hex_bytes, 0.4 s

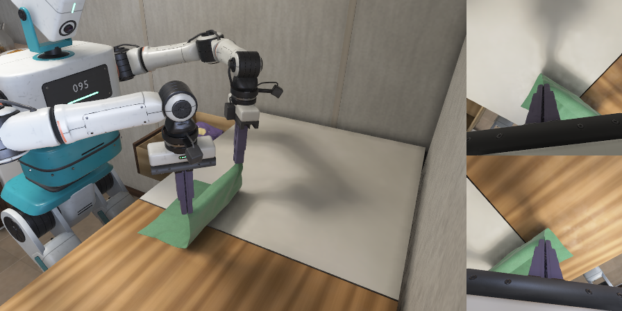R -107 494 610, -2 100 7, -96 0 -27, 2. L 12 494 822, -7 100 -1, 26 1 -96, 2. Base. Camera 1417, 0 51 86, 100 1 0

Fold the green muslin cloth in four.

89F76F8C2800800800FFF8A98908BD800800800F47800800800
